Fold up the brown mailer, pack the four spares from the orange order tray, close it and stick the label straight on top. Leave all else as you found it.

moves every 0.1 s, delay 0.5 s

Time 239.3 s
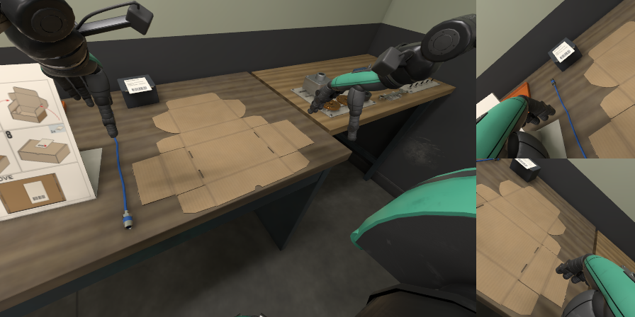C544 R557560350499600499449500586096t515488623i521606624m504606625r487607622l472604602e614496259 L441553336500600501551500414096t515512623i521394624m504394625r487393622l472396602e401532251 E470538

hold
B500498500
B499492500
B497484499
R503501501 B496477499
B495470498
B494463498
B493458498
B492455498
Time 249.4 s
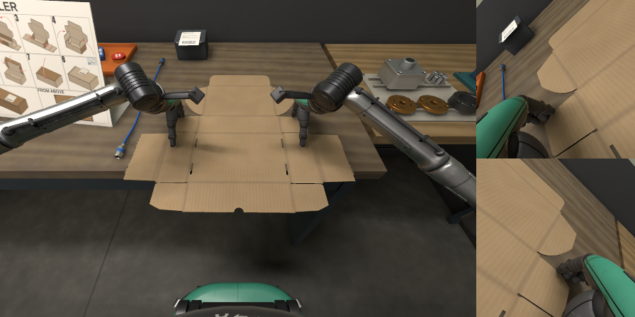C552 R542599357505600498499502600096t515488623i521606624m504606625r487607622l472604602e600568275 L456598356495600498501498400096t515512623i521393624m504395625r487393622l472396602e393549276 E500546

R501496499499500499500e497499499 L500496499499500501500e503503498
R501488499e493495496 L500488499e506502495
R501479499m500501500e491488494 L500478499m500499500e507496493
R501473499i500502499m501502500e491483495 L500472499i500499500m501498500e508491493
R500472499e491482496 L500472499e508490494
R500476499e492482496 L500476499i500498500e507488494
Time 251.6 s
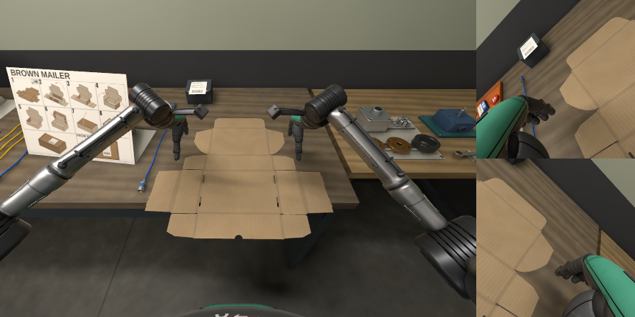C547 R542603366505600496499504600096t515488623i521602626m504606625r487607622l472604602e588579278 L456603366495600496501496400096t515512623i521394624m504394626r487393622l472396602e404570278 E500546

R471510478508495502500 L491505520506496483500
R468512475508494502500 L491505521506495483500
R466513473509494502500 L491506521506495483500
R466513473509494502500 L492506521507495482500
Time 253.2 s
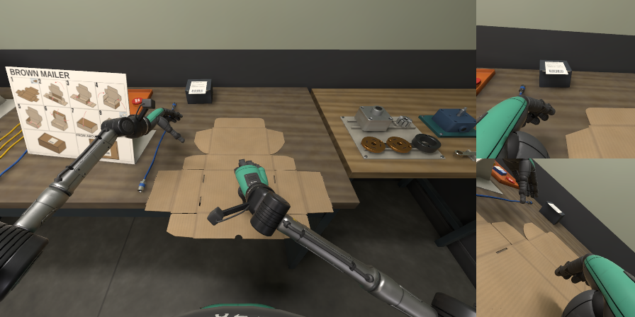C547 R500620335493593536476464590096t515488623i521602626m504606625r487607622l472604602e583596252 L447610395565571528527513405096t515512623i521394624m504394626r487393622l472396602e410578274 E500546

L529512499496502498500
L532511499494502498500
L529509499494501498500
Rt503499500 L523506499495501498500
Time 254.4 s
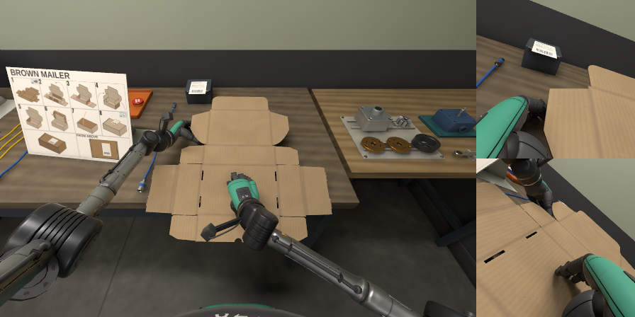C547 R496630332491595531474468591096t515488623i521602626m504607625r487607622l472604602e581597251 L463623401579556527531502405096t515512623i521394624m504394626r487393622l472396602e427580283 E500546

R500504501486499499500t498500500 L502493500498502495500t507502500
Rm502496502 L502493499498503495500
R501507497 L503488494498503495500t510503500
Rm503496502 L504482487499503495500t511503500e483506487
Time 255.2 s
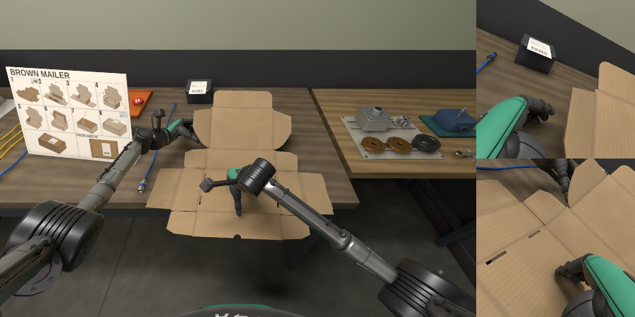C547 R496628334494599492475506596096t515487623i521602626m502608624r487607622l472604602e574594265 L464619400587546520524496403096t510511623i521394624m504394626r487393622l472396602e428579284 E500546

L504489467502501502500t504506498
Rm503495502 L504494466502501502500t502506498
L503499466503501502500t499506498
Rm503494502 L502504467503501501500t498506498
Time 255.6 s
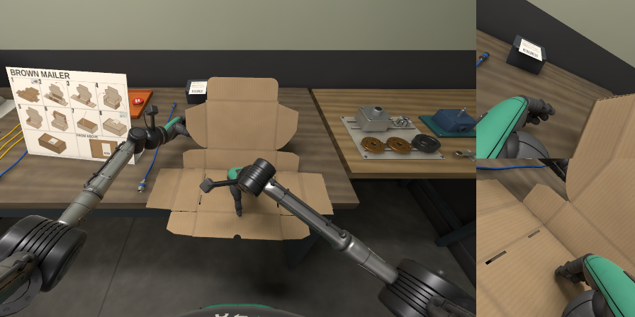C547 R496629334494599492475506597096t515488623i521602626m503608624r487607622l472604602e574594265 L466611392590540516520495402096t517509624i521394624m504394626r487393622l472396602e420583277 E500546

L501507470502501501500t497505498
L501507474502500501500t496504498
Rm503494502 L500505485t495503499
L501504494500501500500
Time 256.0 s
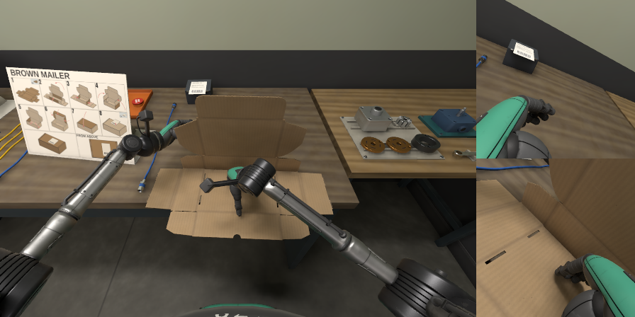C546 R496628335494599492475506597096t515488623i521602626m503608625r487607622l472604602e574594265 L468606378589542516518499402096t522511624i521394624m504394626r487393622l472396602e410586264 E500546

Rm503493502 Lt494508497
Lt491510496
Lt490510496
Lt489511495
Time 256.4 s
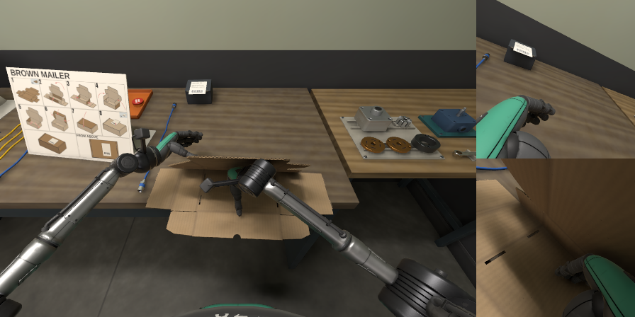C546 R496628335494599492475506597096t515488623i521602626m504608625r487607622l472604602e574594265 L469608366588544518519503402096t520511624i521394624m504394626r487393622l472396602e404587253 E500546

L501503500t488511495
Lt487511495
Rm503492502 Lt487512494
Lt486512494
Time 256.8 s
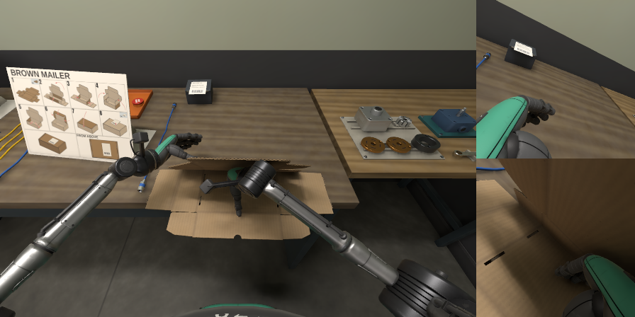C546 R496629334493600493475505597096t515488623i521602626m504607625r487607622l472604602e574594265 L469608364588543518518503402096t521509624i521394624m504394626r487393622l472396602e404587252 E500546

Lt486512494
Lt485512494
Rm503491503
Lt485512493
hold
Lt484512493
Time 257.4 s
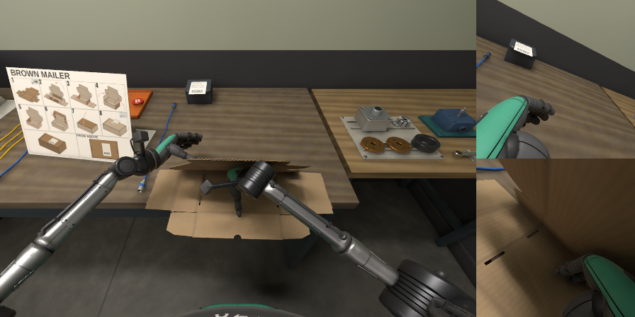C546 R496629334493600493475505597096t515488623i521602626m504608625r487607622l472604602e574594265 L469608365589543518518503402096t519510624i521394624m504394626r487393622l472396602e404587252 E500546

Rm503490503 Lt484513493
L499505500
L499503511500502501500t483513492
Rm503489503 L500500524499502500500
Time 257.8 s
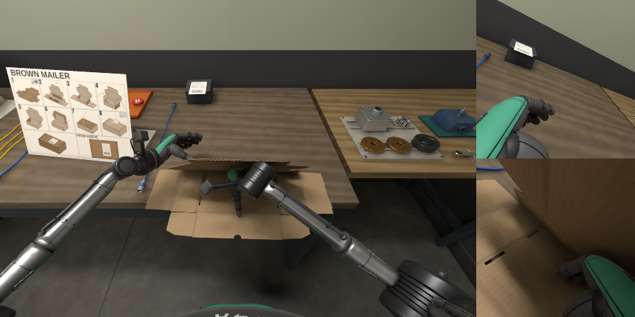C546 R496629334493600493475505597096t515488623i521602626m504608625r487607622l472604602e574594265 L469608365589543518519503402096t518511624i521394624m504394626r487393622l472396602e404587252 E500546

Rm503489503 L499498537499502499500
L498498545499501499500t495503497
L498503547499501500500t500499501
L497511546t503496502
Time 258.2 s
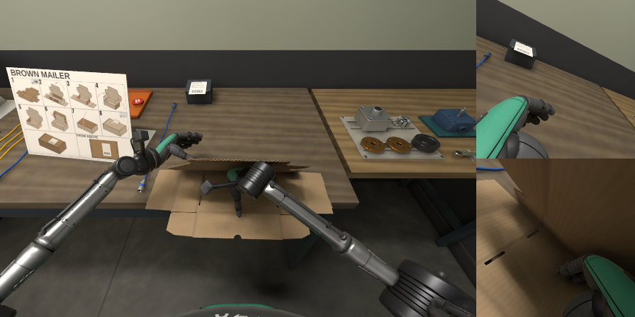C546 R496629334493600493475505597096t515488623i521602626m504608625r487607622l472604602e574594265 L469608365589543518518502402096t517513623i521394624m504394626r487393622l472396602e404587252 E500546

L496518541501501502500t505495503
Rm502492502 L496522534503502503500t510494504
L492521520504503504500t510494504
L485519505505503504500t508495503
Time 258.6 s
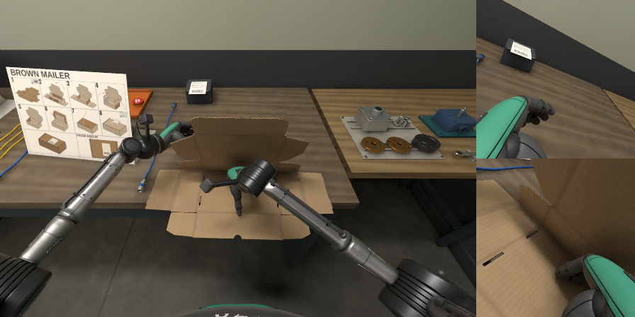C547 R496628335494600493475506597096t515488623i521602626m505605626r487607622l472604602e574594265 L469607380590542515516500401096t501523616i521394624m504394626r487393622l472396602e411586264 E500546

L476517493506503504500
Rm501493502 L471516486506503504500
L473512483504502503500
L479506482502500501500
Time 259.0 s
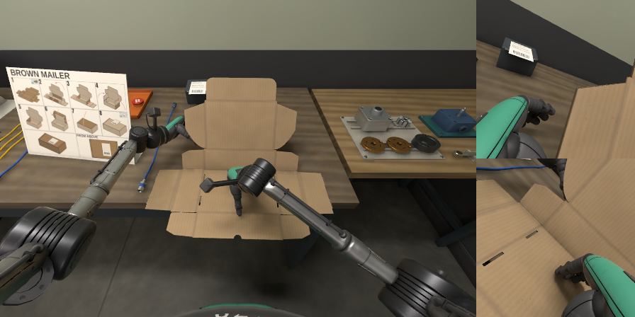C547 R496628335494600492475506597096t515488623i521602626m505605626r487607622l472604602e574594265 L467615396589544513513502401096t509517621i521394624m504394626r487393622l472396602e425581281 E500546

L487498478499495499500
L494491472496491498500e468521451
Rm501494502 L502488467496488498500e465515447
L509488466497488499500e466507451
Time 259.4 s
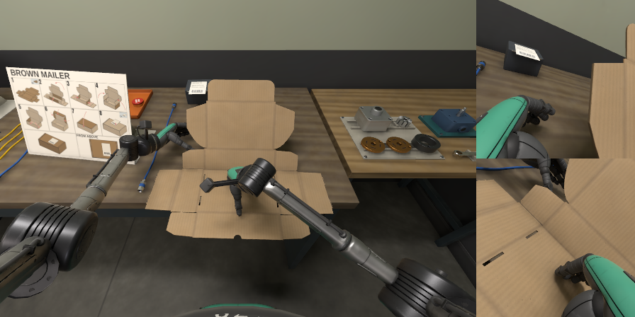C547 R496628335494599492475506597096t515488623i521602626m505606626r487607622l472604602e574594265 L457622392587548512508511401096t515513623i521394624m504394626r487393622l472396602e426579284 E500546

Rm501494501 L517490471499489500500t501501500e474501464
L524492478499490500500e487502475
L530494486499490499500t502502499e511514480
Rm502493502 L534499494498488498500e542529482
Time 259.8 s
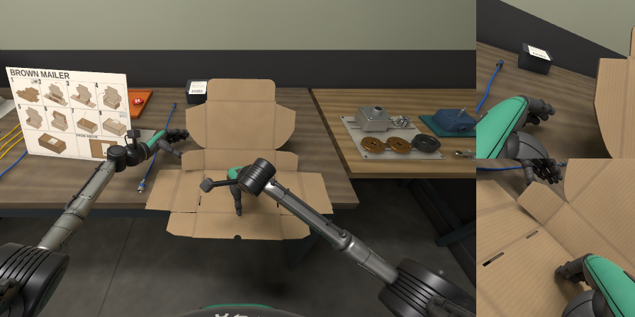C547 R496628335493599492475506597096t515488623i521602625m504605626r487607622l472604602e574594265 L452620382586548519517508402096t514511623i521394624m504394626r487393622l472396602e416587269 E500546

L532505503497486498500t502502499
Rm502494502 L526510510497486499500
L519512511498488500500e550514499
L511510509499492500500
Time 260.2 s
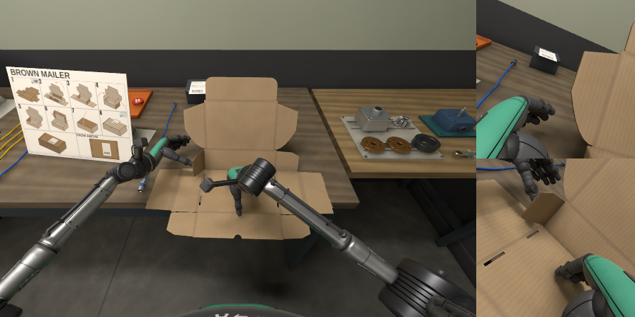C547 R496628335494599492474506597096t515488623i521602625m504606625r487607622l472604602e574594265 L460616371581549532533507406096t514511623i521394624m504394626r487393622l472396602e405588252 E500546

L501503504500498500500
L490495497500504500500t499499501
R500503497 L480490493501510500500
R499495498496498499500 L473488495502514501500
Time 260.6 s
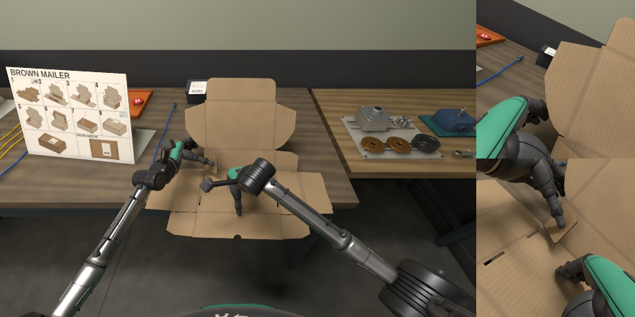C546 R496628335494599492474506596096t515488623i521602625m504607625r487607622l472604602e574594266 L471618373575548545549503413096t516513622i521394624m504394626r487393622l472396602e426599247 E500546

R499487500497495500500 L471490499503516502500
R499482504499491500500m500498501 L472495504502514502500
R500483505500488500500m499504499 L473498505501510502500e461464519
R499488505500485501500m499505499 L473501493501508503500e475478502
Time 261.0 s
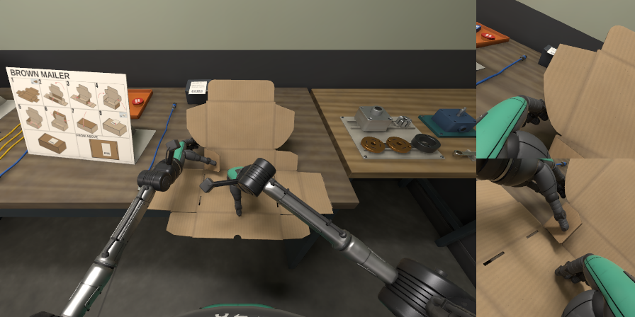C547 R496628334494599492474506596096t515488623i521602625m504607625r487607622l472604602e574594265 L471618373575548545549503413096t516513623i521394624m504394626r487393622l472396602e429600247 E500546

R499491506501483501500 L475505477500509503500
R498495506502482501500m499502499 L476506463499509503500
R498497506502481500500 L477506455499509503500
R498499507502481500500 L479505450499508503500
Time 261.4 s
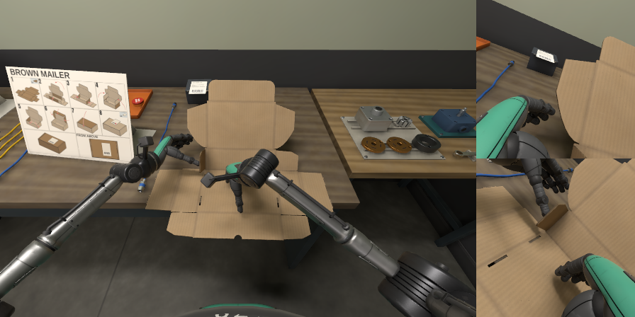C547 R496623334495599490466508594096t515488623i521602625m505601627r487607622l472604602e575593267 L460615372582549531531508405096t515512623i521394624m504394626r487393622l472396602e403586253 E500546

R498500507502481501500m500501500 L483504448498507502500
R499502506502482501500 L487503447497505501500
R499502506502482501500 L490501446498504500500
R499502506502482501500 L493500445498504500500
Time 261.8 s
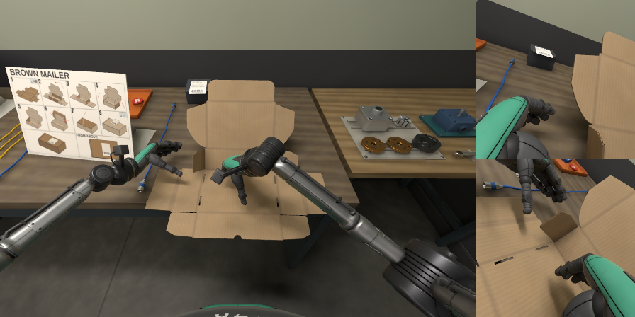C547 R495620337497600491443506582096t515488623i521602625m504606626r487607622l472604602e577589271 L450617361582553521519508402096t515512623i521394624m504394626r487393622l472396602e394579249 E500546

R498502506502482501500 L495500444498503499500
R498503506502482501500 L496501444497502499500
R498504506502481501500 L498502444497502498500e509487451
R499506506502481501500 L501503445498501497500e516491450
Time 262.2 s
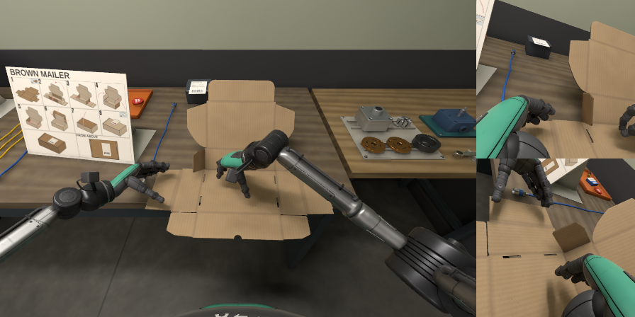C547 R494621340499600493423504564096t515488623i521602625m504607625r487607622l472604602e578586275 L443619338582556512511506401096t515512623i521394624m504394626r487393622l472396602e386573232 E500546

R498508507502482501500 L504506445498501497500e524495450
R499514505502483500500 L511513448498500496500e529499455
R499516505502485500500 L519518453499500495500e531502463
R499520503501490500500 L530525462499500495500e529509474
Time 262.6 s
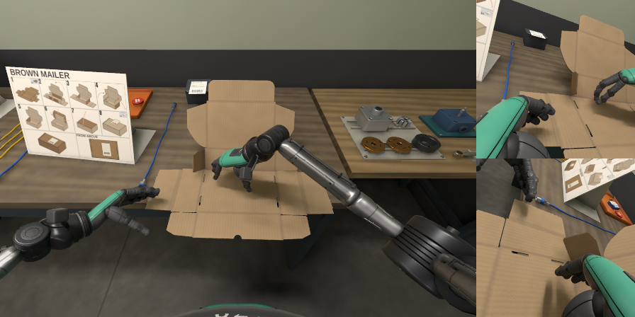C547 R494622343499600496409501541096t515488623i521602625m504607625r487607622l472604602e578583279 L441619315582556508508503400096t515512623i521394624m504394626r487393622l472396602e385566212 E500546

R500518502501495500500 L537528473499500496500
R500512501 L542527485499500497500
R502511499 L544523494500501498500
L539519500500501499500
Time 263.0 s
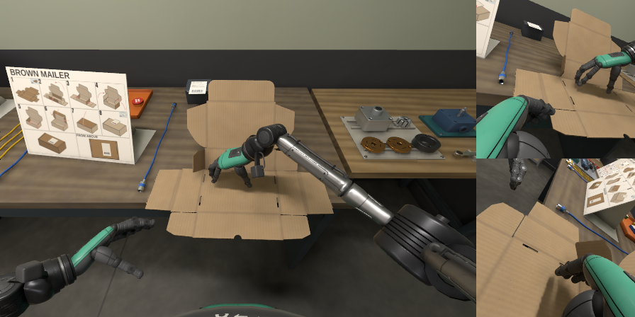C547 R493627345500600499401500516096t515488623i521602625m504607625r487607622l472604602e574581283 L445623293585552507508501400096t515512623i521394624m504394626r487393622l472396602e394563192 E500546

Ri500504498 L530513503
Ri500505498 L516507503
Rt500501500i500506498 L505502502
Rm499501502
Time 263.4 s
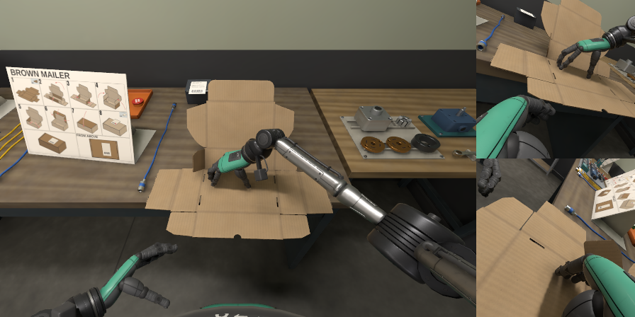C546 R492630347497600501400497509096t515488623i521602625m504606624r487607622l472604602e571581284 L461634283588548507508500400096t515512623i521394624m504394626r487393622l472396602e405569185 E500546

Ri500504499
Ri501500500
Ri500499501
hold
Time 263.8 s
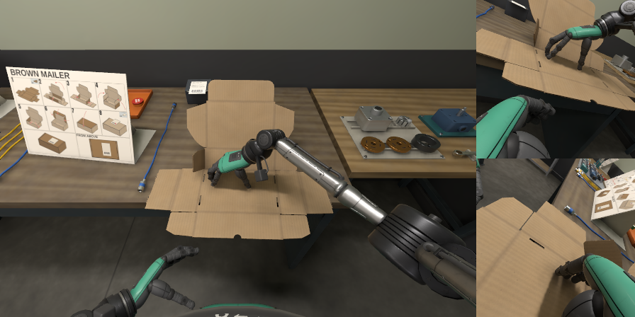C546 R492630347497600501400497509096t515487623i521602625m504606624r487607622l472604602e572582284 L472638284588547506507500400096t515512623i521394624m504394626r487393622l472396602e410575187 E500546

L499501502
hold
Rt500502501
Rm499502501
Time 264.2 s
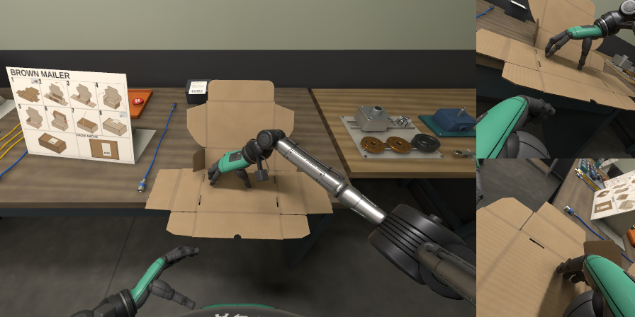C546 R492630347496600501400496509096t515487623i521607624m504606625r487607622l472604602e572582284 L472638284588547506507500400096t515512623i521394624m504394626r487393622l472396602e410575187 E500546

Rt500502500
hold
L504499506
Rt501502500 L513499515
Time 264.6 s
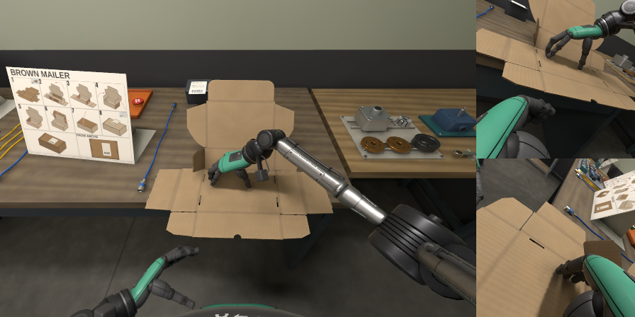C546 R492630347496600502400496509096t515487623i521604625m504606625r487607622l472604602e572582284 L472639284588547506507500400096t515512623i521394624m504394626r487393622l472396602e410575187 E500546

Rt501503501 L519496522e486509524
Rt501504501 L520491523e476505531
L516486519500499502500e468497535
L510482513e472492527
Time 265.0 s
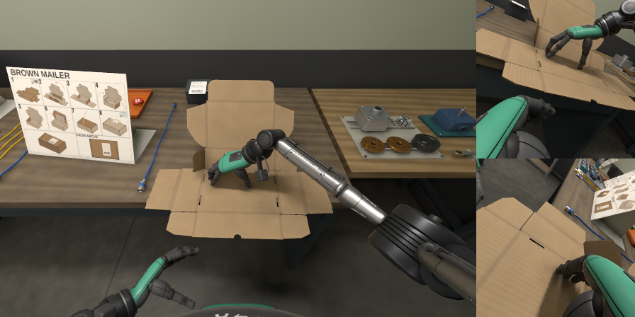C546 R492630347496600502400496509096t515488622i521604625m504606625r487607622l472604602e572582284 L472639284588547506507500400096t515512623i521394624m504394626r487393622l472396602e410575187 E500546

L505478509500500502500e495497503
R500510499498500497500 L503478508500501503500e514504486
Rm499500502 L502477513500500505500m501499499
L501472520500500507500i501499500
